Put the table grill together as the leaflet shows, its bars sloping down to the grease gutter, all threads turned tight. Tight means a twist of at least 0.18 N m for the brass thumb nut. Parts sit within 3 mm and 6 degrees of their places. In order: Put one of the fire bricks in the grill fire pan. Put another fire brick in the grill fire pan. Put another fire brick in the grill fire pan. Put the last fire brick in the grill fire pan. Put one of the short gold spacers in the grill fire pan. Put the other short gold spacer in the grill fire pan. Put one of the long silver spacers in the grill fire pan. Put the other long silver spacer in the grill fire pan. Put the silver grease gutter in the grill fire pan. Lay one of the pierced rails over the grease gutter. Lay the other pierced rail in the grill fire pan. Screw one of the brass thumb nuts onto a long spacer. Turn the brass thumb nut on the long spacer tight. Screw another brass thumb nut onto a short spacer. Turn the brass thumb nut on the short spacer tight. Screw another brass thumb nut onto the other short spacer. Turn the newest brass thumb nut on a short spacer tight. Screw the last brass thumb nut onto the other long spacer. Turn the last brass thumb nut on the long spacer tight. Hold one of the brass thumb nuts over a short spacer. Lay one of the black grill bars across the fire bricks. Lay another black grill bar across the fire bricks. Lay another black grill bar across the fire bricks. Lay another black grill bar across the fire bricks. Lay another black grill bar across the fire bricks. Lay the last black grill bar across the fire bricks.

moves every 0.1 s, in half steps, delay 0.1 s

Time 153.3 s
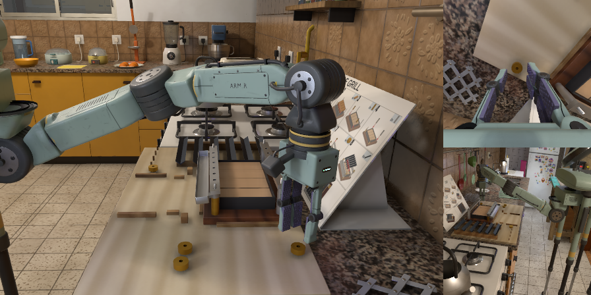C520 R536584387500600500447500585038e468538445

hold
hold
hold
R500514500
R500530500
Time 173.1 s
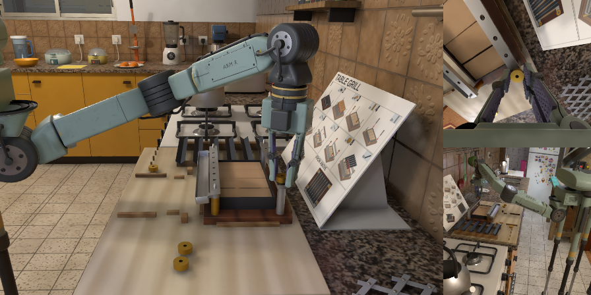C520 R532570415500600500575500434023e466542468

R498500499500626500500e503506499
R498500499500630500500
R498500499499622502500
R500500500499580502500e501502498
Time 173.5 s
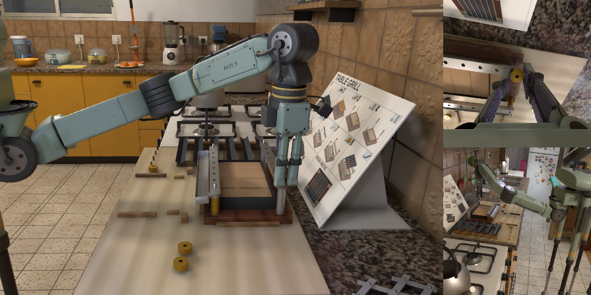C520 R532570415500600500495500400023e467544467

R498500499500522500510
R497500501500456500500
R499498502500404500500
R502498501500378500500e496492500
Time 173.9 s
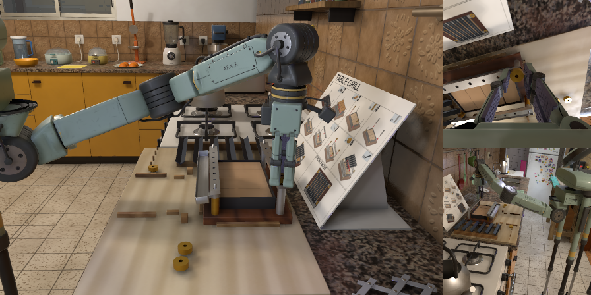C520 R532570415500600500494500400034e467544467

R500500500500374500500
R498500499500372500500e497490501
R498500499500374500500
R500500500500374500500e495488502
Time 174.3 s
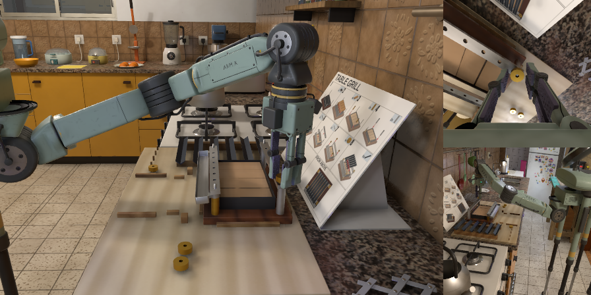C520 R532570415500600500574500433033e466542468

R500500500500374500500
R500500500500372500500e495486502
R500500500500372500500
R500500500500372500500
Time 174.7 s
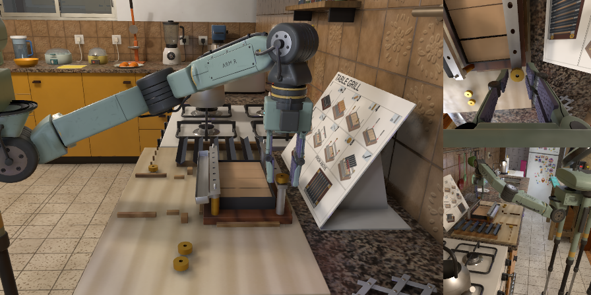C520 R532570415500600500599500517033e465540468

R501500498500374500500e496490498
R501500498500372500500
R500498500500374500500e494484499
R500500500500374500500
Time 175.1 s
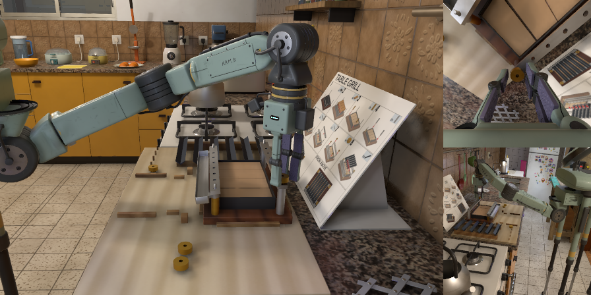C520 R532570415500600500548500588033e464538468

R500500500500374500500e494484499
R501500498500374500500
R500498500500372500500e492482498
R500500500500374500500
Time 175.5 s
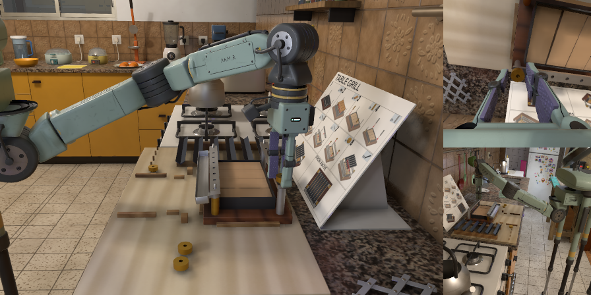C520 R532570415500600500462500593033e463535467

R501500503500372500500e492482498
R500500500500372500500
R500500500500374500500e492482498
R500500500500372500500
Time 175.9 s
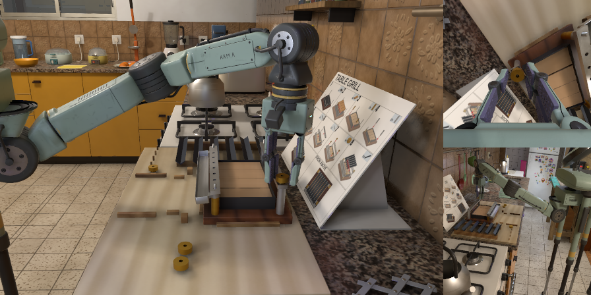C520 R532570415500600500404500529033e462532467

R499500502500378500483e492482498
R501500503500420500500
R500498500500468500500
hold
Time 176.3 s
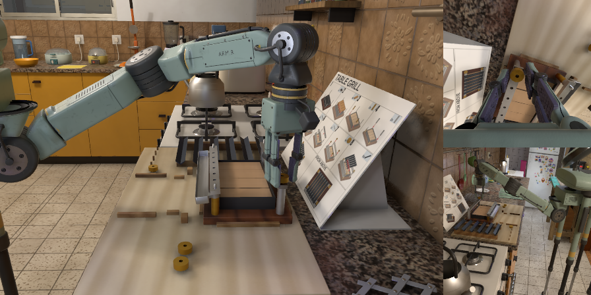C520 R532570415500600500408500461026e461529467

hold
hold
R500500500500508500500
R501500498500550500500
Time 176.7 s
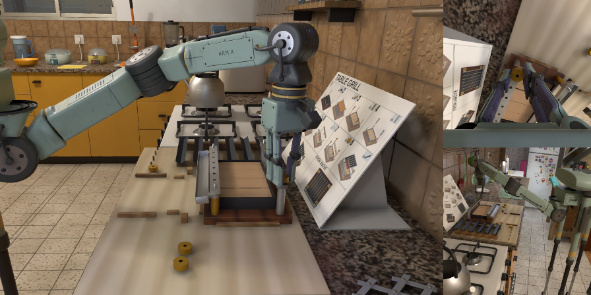C520 R532570415500600500408500461023e461529467

R501500498500596500500e505512503
R501500498498620499504
R501500498498620499500e507514504
R501500498498578499500
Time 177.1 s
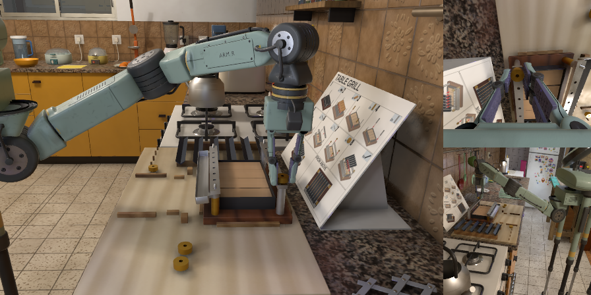C520 R532570415500600500403500526023e462532467

R501500498500532500500
hold
hold
hold
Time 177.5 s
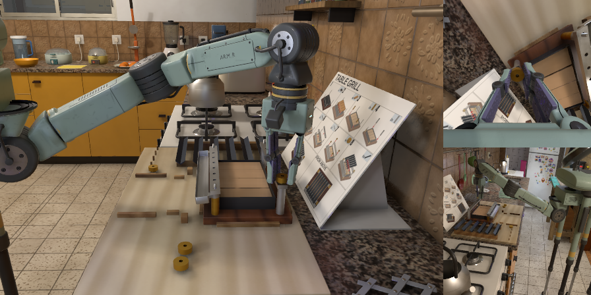C520 R532570415500600500412500548023e462533467

hold
R500500500500548500500
R501500498500598500500e504510500
R499500497498626499500
R499500497498626499500e505512503
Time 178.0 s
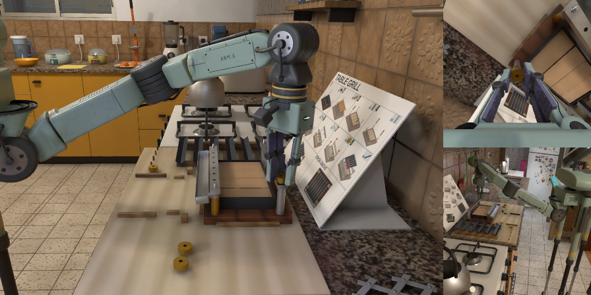C520 R532570415500600500450500587023e463535468

R498500499499628502500
R498500499499626502500e504512500
R498500499500628500500
R498500499498628499500
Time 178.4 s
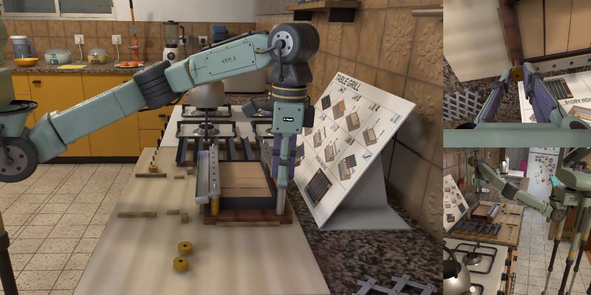C520 R532570415500600500538500593023e464537468

R500500500499626502500e505514498
R500500500499626502500
R500500500500628500500e502508501
R500500500498626499500
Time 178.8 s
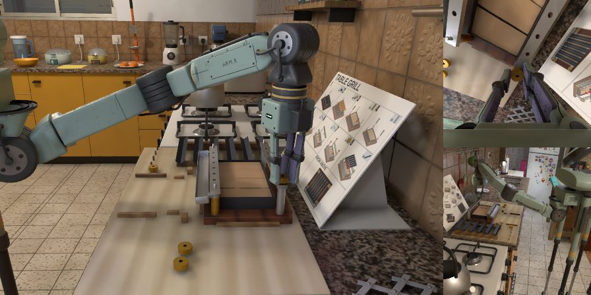C520 R532570415500600500596500529023e465540468

R500500500498628499500e504508502
R500500500500626500500
R500500500500630500500e502506501
R500500500499628502500
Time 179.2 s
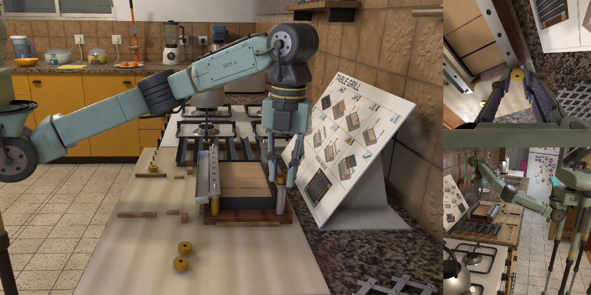C520 R532570415500600500582500443023e466542468

R500500500499626502500e500506500
R502500501497628501500
R502500501498628499500e502506501
R502500501498622499500
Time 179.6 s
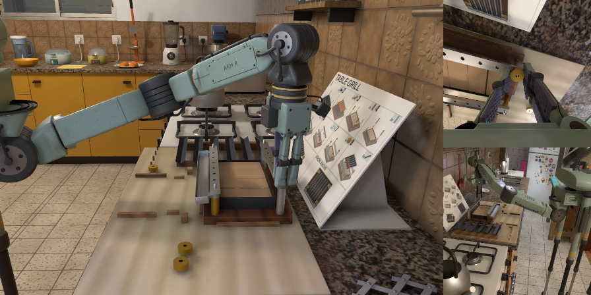C520 R532570415500600500506500400023e467544467

R500500500498576499500
R500500500500522500510
R500500500500456500500e496492503
R500500500500404500500
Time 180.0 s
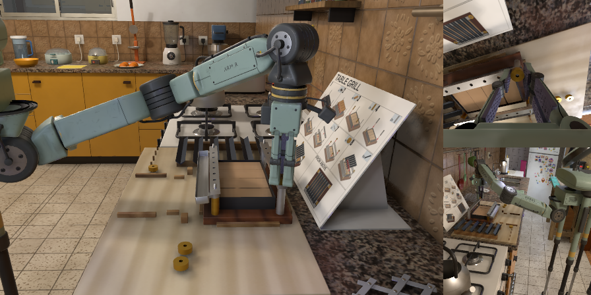C520 R532570415500600500485500401028e467544467

R500500500500378500500
R500500500500372500500e497494501
R500500500500372500500
R500500500500372500500e496490503
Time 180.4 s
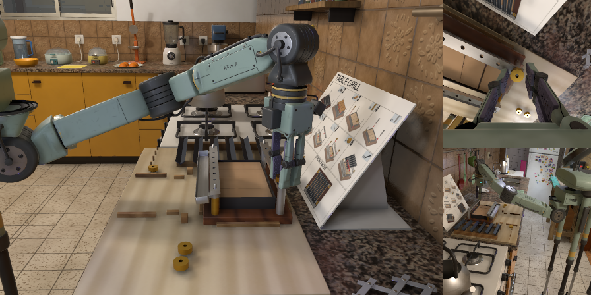C520 R532570415500600500566500425033e466543468

R500500500500372500500
R500500500502374501500e496488500
R500500500500372500500
R501500498500372500500e496488500
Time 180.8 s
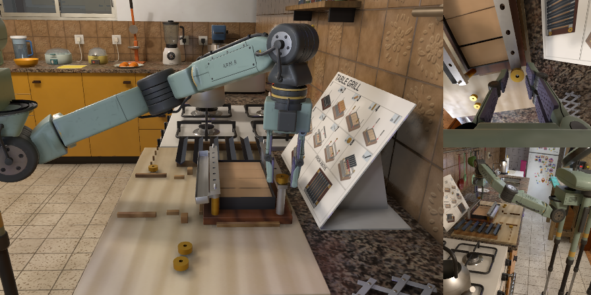C520 R532570415500600500600500505033e466541468

R500500500500372500500
R500500500502370501500e494486499
R498500499500372500500
R501500498500374500500e494486499
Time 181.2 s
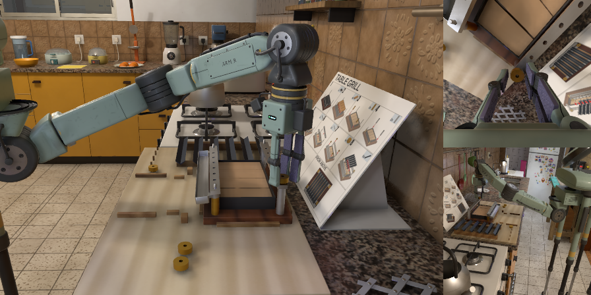C520 R532570415500600500558500582033e465538468

R501500498500374500500
R500498500500372500500e495484497
R500500500500372500500
R502500501500374500500e494484499
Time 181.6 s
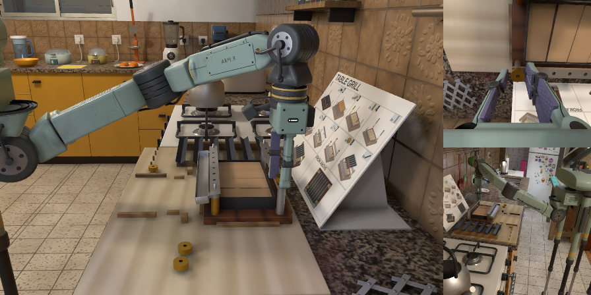C520 R532570415500600500473500596033e464536468

R500500500500372500500
R500498500500374500500e492482498
R500500500500374500500
R502500501500372500500e491482495
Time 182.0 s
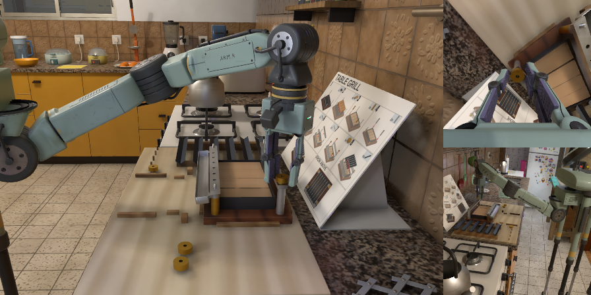C520 R532570415500600500408500540033e462533467

R500500500500370500500
R499498502500380500483e490480497
R499500502500424500500
R500500500500468500500
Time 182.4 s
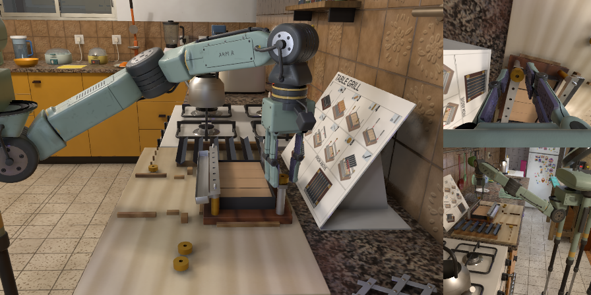C520 R532570415500600500407500463028e461529467

hold
R500500500500500500500
hold
R500500500500508500500
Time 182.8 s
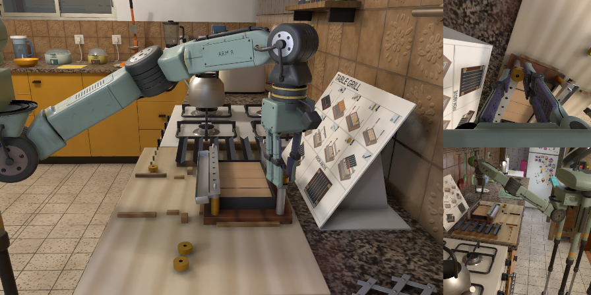C520 R532570415500600500408500461023e461529467

R500500500500550500500
R500500500500596500500e508514502
R500500500500622500500
R500500500500628500500e508516502
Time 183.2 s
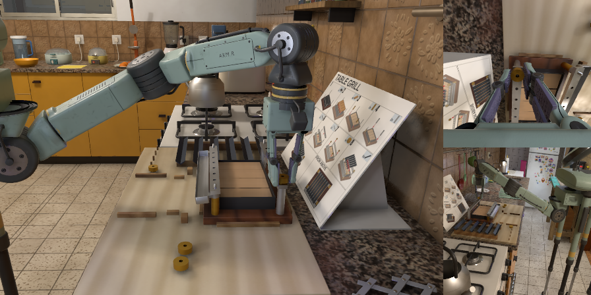C520 R532570415500600500401500514023e462532467

R500500500500630500500
R500500500500628500500e505512503
R500500500500626500500
R500500500499626502500e504512500
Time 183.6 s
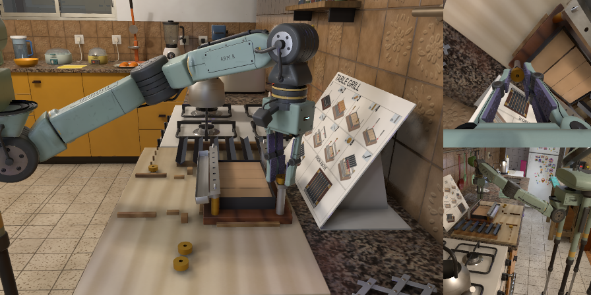C520 R532570415500600500450500587023e463535468

R500500500499628502500
R500500500500626500500
R500500500498630499500e504514505
R500500500498630499500
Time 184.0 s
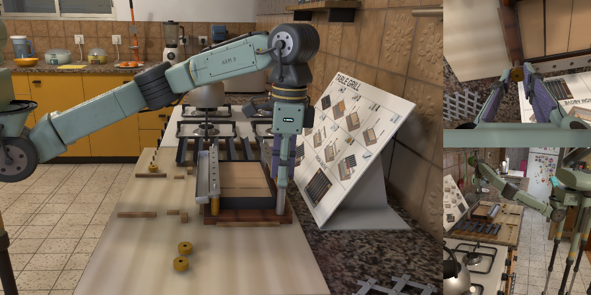C520 R532570415500600500537500593023e465538468

R500500500498628499500e504508502
R500500500500626500500
R500500500500626500500e505512498
R500500500500622500504e502506501
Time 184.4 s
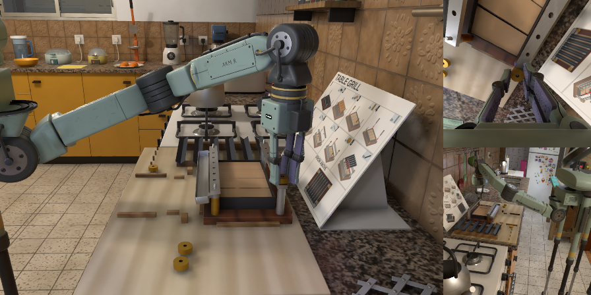C520 R532570415500600500596500529023e466540468

R500500500499606502500
R500500500499588502500
R500500500498576499500
R500500500498572499500e501504503
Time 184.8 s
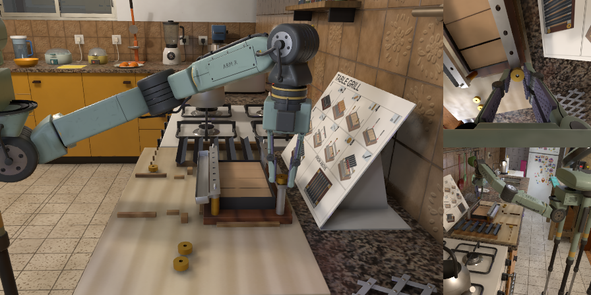C520 R532570415500600500593500464023e466542468

R500500500500572500500
R500500500500572500500
R500500500500574500500e503504499
R500500500500576500500
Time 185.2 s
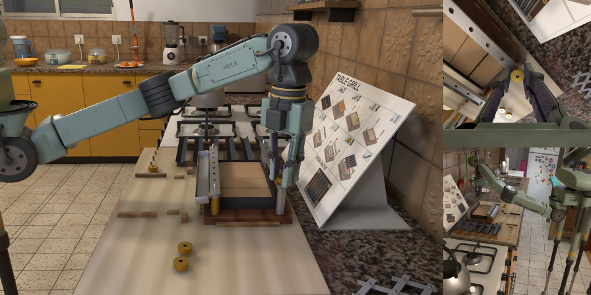C520 R532570415500600500564500423024e466543468

R498500499500574500500
R498500499499574502500e500504500
R498500499499574502500
R498500499499570502500
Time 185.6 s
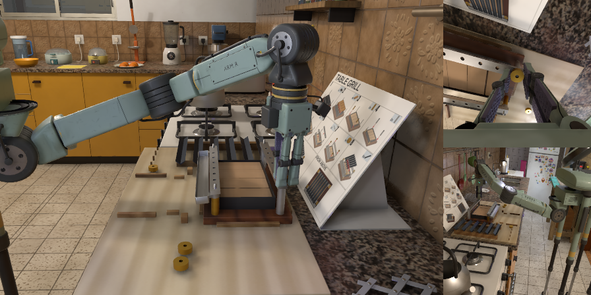C520 R532570415500600500519500402024e467544467

R498500499500556500500
R500500500498538499500
R500500500500528500500
R500500500500524500500e497496501
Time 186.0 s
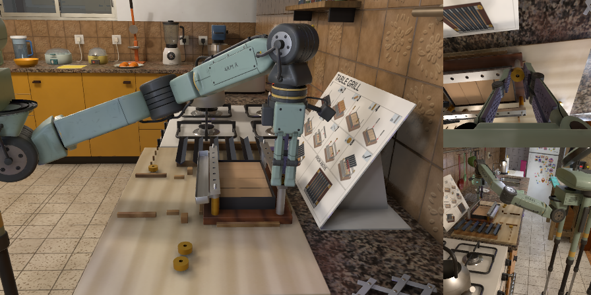C520 R532570415500600500488500401024e467545467

R501500498500524500500
R501500498500528500500
R498500499500544500500
R498500499500556500500
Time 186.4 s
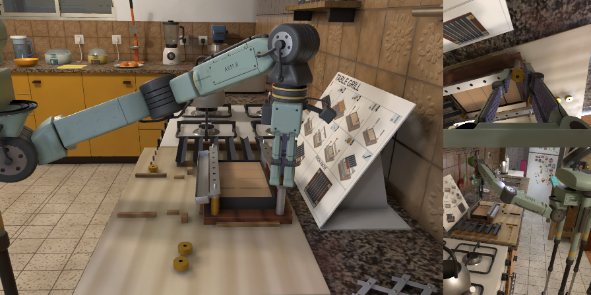C520 R532570415500600500467500406024e467544467

R498500499500542500500
R499500502499520502500
hold
hold
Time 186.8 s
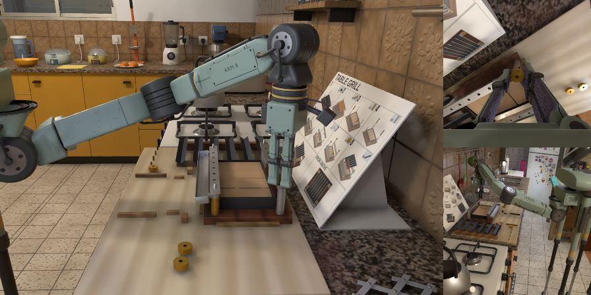C520 R532570415500600500450500413023e467545467

R497500501500500500510
hold
hold
hold
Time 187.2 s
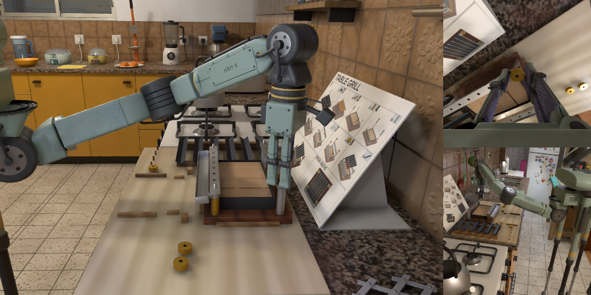C520 R532570415500600500450500413034e467545467

hold
hold
R500498500500500500504
R500482500e497484494
R496466498500494500500e495474488
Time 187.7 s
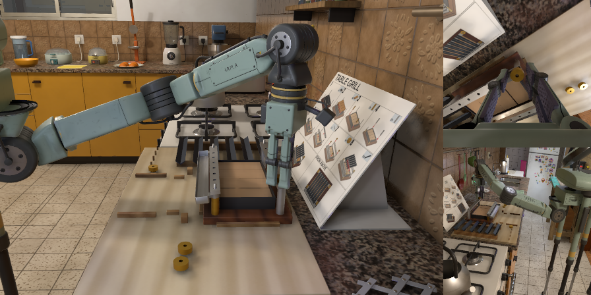C520 R532570415500600500450500413037e467544467

R483466489500470500500e495476493
R470478480500446500500e494486503
R461492475500430500500e487478516
R458502476500424500500e484476521
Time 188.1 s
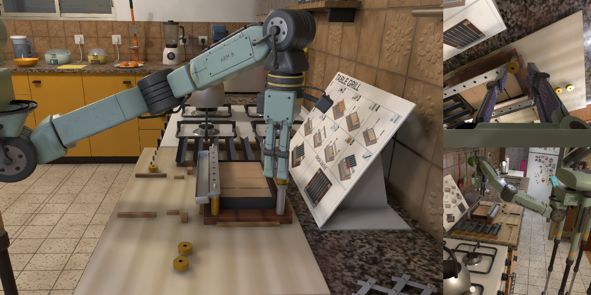C520 R528564412500600500474500404038e465540467

R456510477500422500500e486482522
R455516474499422502500e490490519
R455516474499422502500
R454516471499420502500
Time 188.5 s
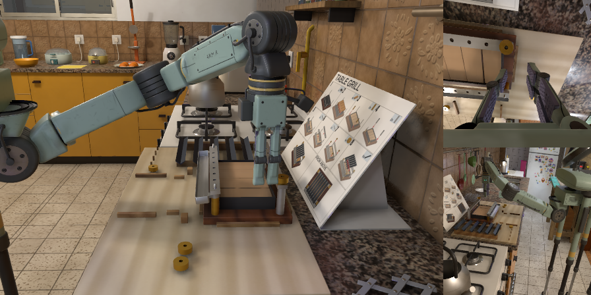C520 R518566407501600500528500404038e463537472

R456518472500420500500e492490511
R455518474499420502500e495496509
R457518475499420502500
R457518475499422502500
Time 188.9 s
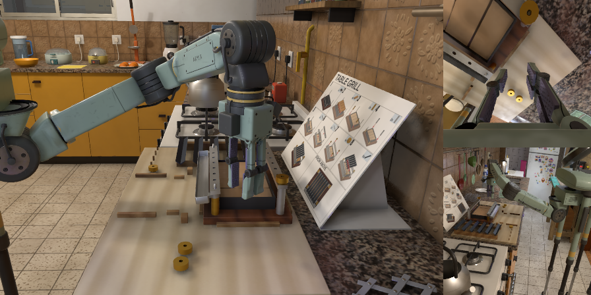C520 R509570401501600500575500434038e462536474

R458518473502422501500e491484504
R455518474500420500500e489480503
R454518471499420502500e490480502
R455520474499420502500e497496501
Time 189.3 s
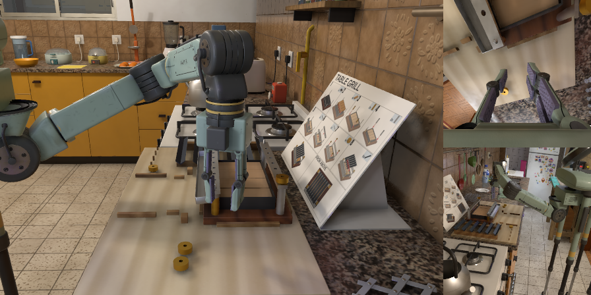C520 R500574396501600500599499483038e460533475

R456522472499420502500e508514497
R456524472500422500500e508514497
R460526477500428500500e509514496
R464528479500434500500e510520498
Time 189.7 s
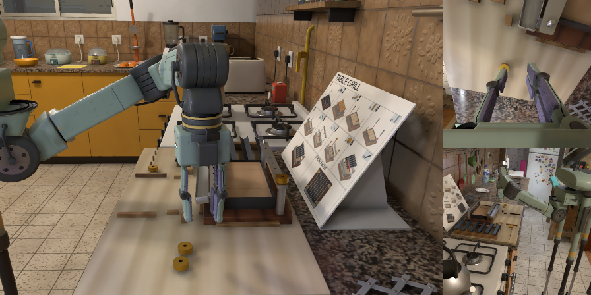C520 R491579391501600500593499537038e461534474

R474530484499452502500
R485528490499470502500
R491518495
hold
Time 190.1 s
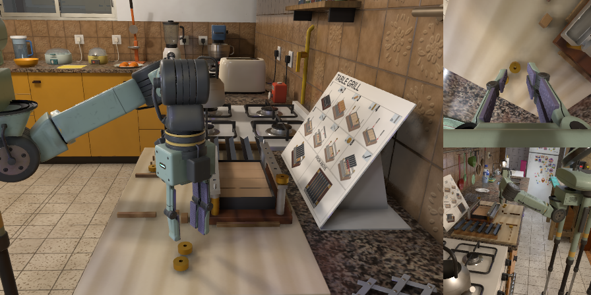C520 R486584388500600500577500564038e462537474

R500500500500500500500
hold
R500502500
R500516500
R497530501
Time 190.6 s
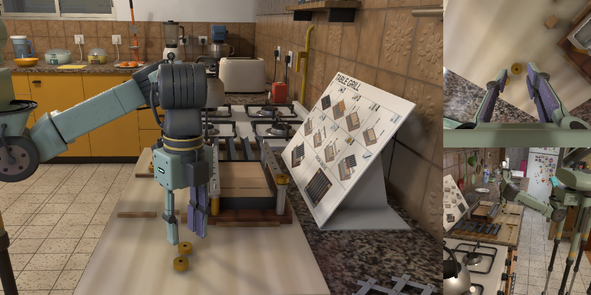C520 R486585388500600500577500564038e462538474

R498536499
R500532500500500500477
R500520500
hold
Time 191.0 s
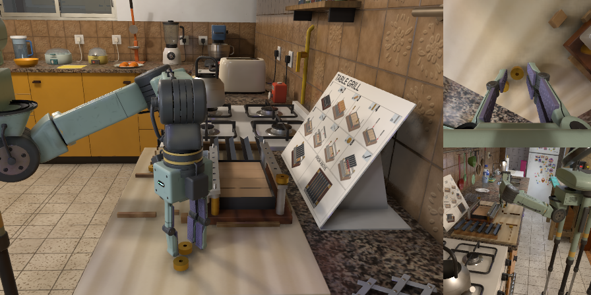C520 R486592388500600500577500564035e463541475

hold
hold
R500500500
hold
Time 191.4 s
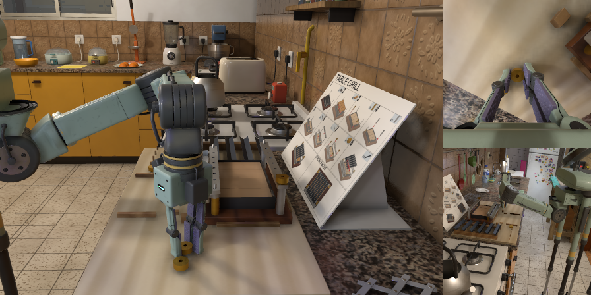C520 R486592388500600500577500564023e463541475

hold
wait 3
R500498500
R500494500
R500480500500498500500e494484499
